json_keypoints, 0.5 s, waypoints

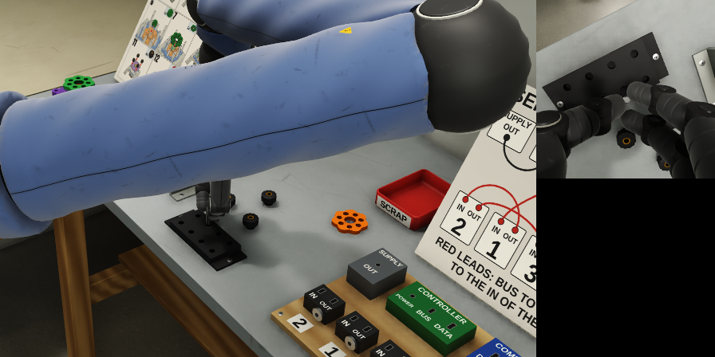R 557 -189 54, 2 10 -99, 58 81 9, 0, tips 0 -11 176, 15 11 178, -15 6 177. Camera -159 -977 832, 60 57 -56, 71 -70 5
{"arm": {"points": [555.1, -200.6, 173.0, 551.5, -196.9, 52.7, 563.1, -180.7, 54.5], "thumb": [0.0, -11.1, 175.8], "index": [15.2, 10.6, 178.0], "middle": [-15.2, 5.9, 176.8]}}

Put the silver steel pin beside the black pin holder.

{"arm": {"points": [554.9, -200.7, 166.9, 551.2, -197.0, 46.6, 562.8, -180.8, 48.4], "thumb": [0.0, -7.9, 174.1], "index": [15.2, 4.8, 176.0], "middle": [-15.2, 5.6, 176.7]}}
